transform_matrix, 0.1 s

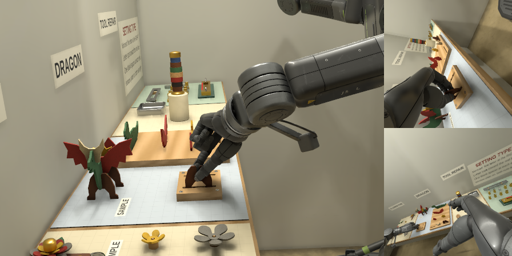R 292 -30 368, 9 89 -45, 99 -14 -8, 96, tips 15 -12 123, 21 106 124, 4 106 125, -13 107 122, -28 104 102. L 458 542 29, 60 6 -79, -15 99 -3, 0, tips 15 -40 125, 23 -55 125, 6 -55 126, -10 -43 56, -22 -42 51. Base. Camera 301 1262 325, 22 -94 -28, -98 -21 -6
right matrix: 0.140 0.986 0.090 0.292 0.439 -0.144 0.887 -0.030 0.887 -0.085 -0.453 0.368; gripper: 0.096; thumb: 0.015 -0.012 0.123; index: 0.021 0.106 0.124; middle: 0.004 0.106 0.125; ring: -0.013 0.107 0.122; little: -0.028 0.104 0.102
left matrix: -0.783 -0.146 0.604 0.458 -0.137 0.989 0.061 0.542 -0.606 -0.035 -0.794 0.029; gripper: 0.000; thumb: 0.015 -0.040 0.125; index: 0.023 -0.055 0.125; middle: 0.006 -0.055 0.126; ring: -0.010 -0.043 0.056; little: -0.022 -0.042 0.051
base: 0.000 0.000 0.000

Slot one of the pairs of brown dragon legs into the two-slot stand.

right matrix: 0.141 0.986 0.090 0.292 0.438 -0.144 0.887 -0.030 0.888 -0.086 -0.453 0.368
left matrix: -0.779 -0.145 0.610 0.459 -0.136 0.989 0.062 0.543 -0.612 -0.035 -0.790 0.028; gripper: 0.001; thumb: 0.014 -0.040 0.124; index: 0.023 -0.057 0.125; middle: 0.006 -0.056 0.125; ring: -0.010 -0.043 0.055; little: -0.021 -0.041 0.051
